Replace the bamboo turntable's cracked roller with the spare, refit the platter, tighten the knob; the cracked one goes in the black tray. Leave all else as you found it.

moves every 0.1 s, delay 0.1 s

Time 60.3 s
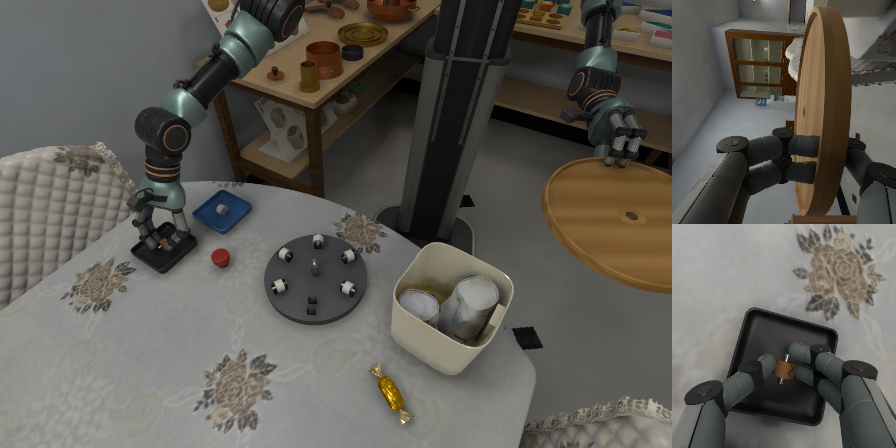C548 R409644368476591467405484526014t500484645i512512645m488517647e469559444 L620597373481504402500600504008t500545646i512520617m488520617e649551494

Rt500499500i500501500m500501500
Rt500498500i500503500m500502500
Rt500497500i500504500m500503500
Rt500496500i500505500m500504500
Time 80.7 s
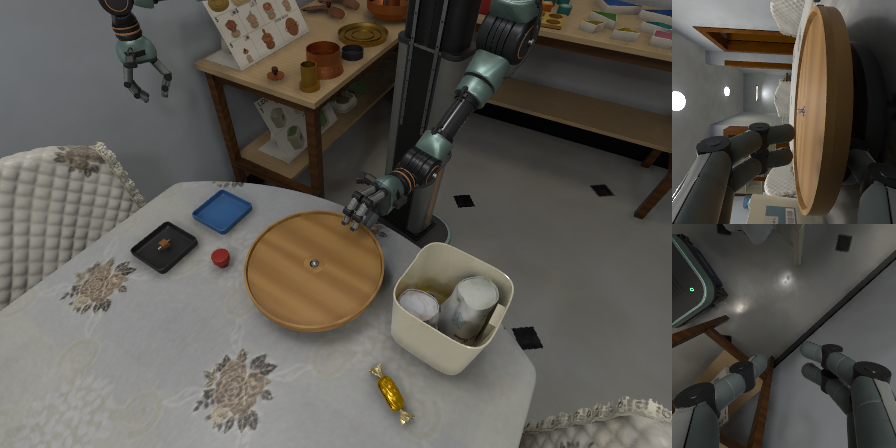C548 R374623479500600500404500473032t500475646i512523647m488524647e442561521 L505631367432500427501600500034t500548646i512497637m488497637e587576449

Li500484506m500484506
Li500483505m500483505
Li500486504m500487504
Li500490503m500490503
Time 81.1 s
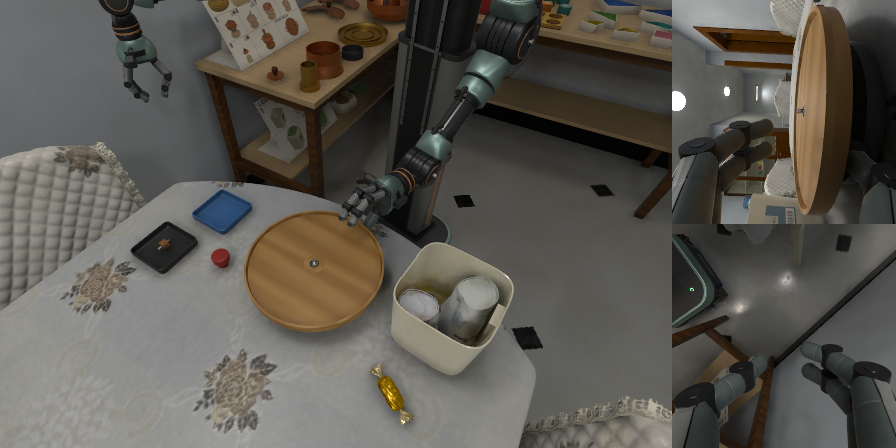C548 R374623479500600500404500473032t500475646i512523647m488524647e442561521 L505631367432501427501600500054t500548647i512477645m488477645e587576449

R501499500500498500500 L502499501i500494503m500494503
R501499500500489500500 L506502506
R502498500500479500500 L512504513m500498501
R502498500500474500500 L523503524
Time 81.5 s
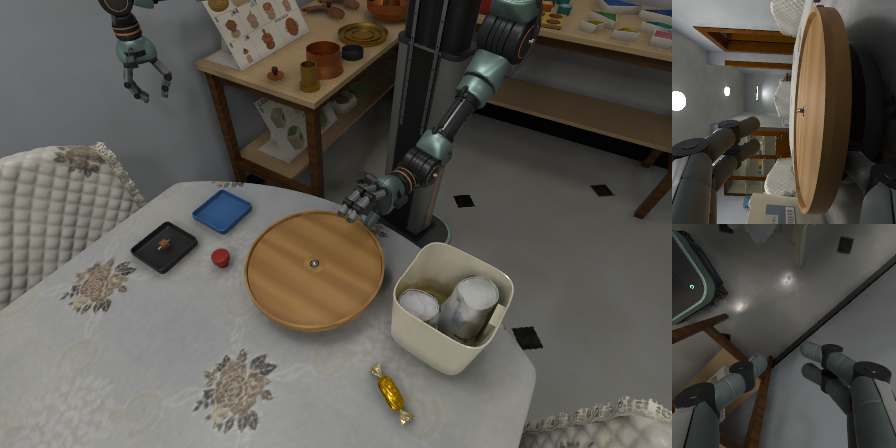C548 R374623479500600500407500463032t500475646i512523647m488524647e442561521 L506631369432500427501600500062t500547646i512469648m488469648e589575451

R502499501500472500500 L530498531
R501499501500473500500 L525489527
R501499501500474500500 L515478516i500500499m500500499
R500499500499473500500 L507465507i500499499m500499499
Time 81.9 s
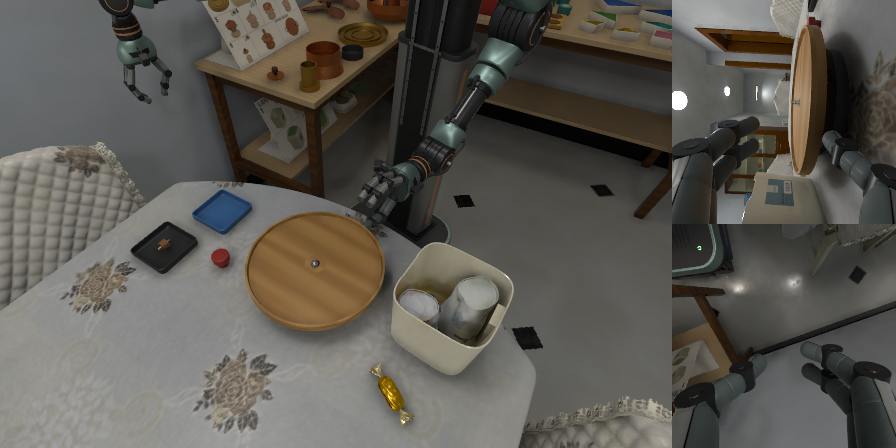C548 R375623479500600500429501429032t500475646i512523647m488524647e442560520 L516629380432501427501600500060t500546646i512469648m488468648e598570461

R500499499500472500500 L502455502i500499499m500499499
R501498500500472500500 L499449498501500500500m500499499
R502498500500473500500 L497450495501500499500i500499499
R501499501500473500500 L490456488501500499500
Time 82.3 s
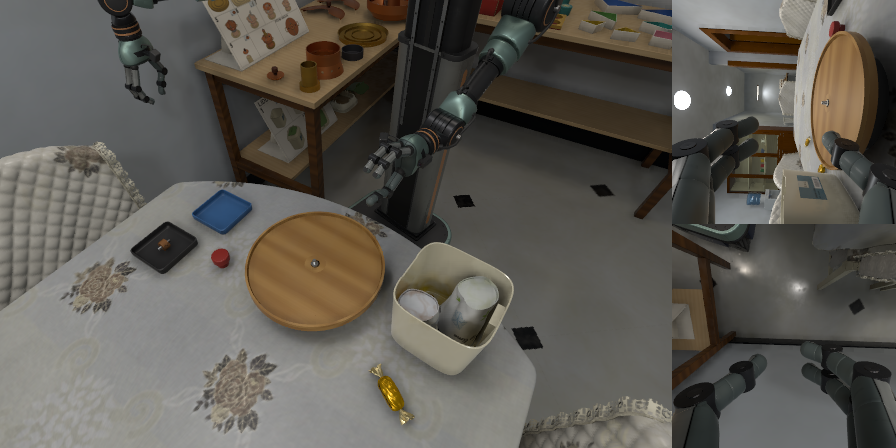C548 R374623479501600500463500407032t500475646i512523647m488524647e442560520 L516610380432502427501600501061t500546646i512468647m488468647e605564469

R501499500500475500500 L485467483
R501499500500484500500 L488481487500500500500
hold
L501499500
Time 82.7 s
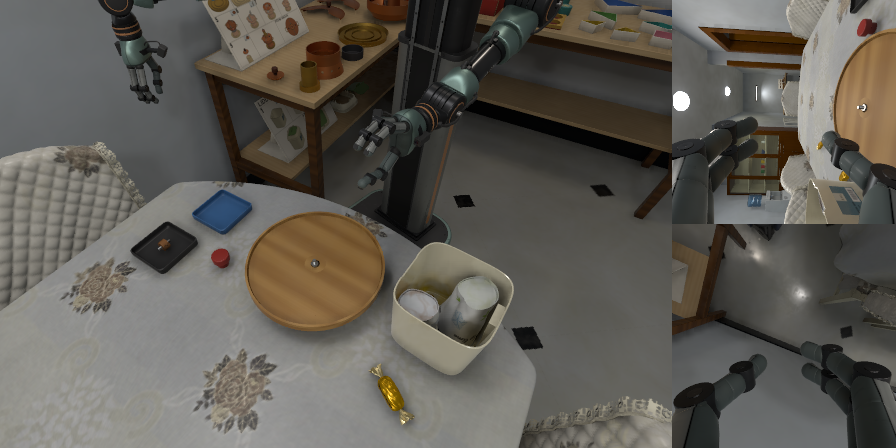C548 R374623479501600500492500400032t500475646i512523647m488524647e442560520 L511599375432504427503600502061t500545646i512468647m488468647e603565469

hold
hold
hold
L501500499
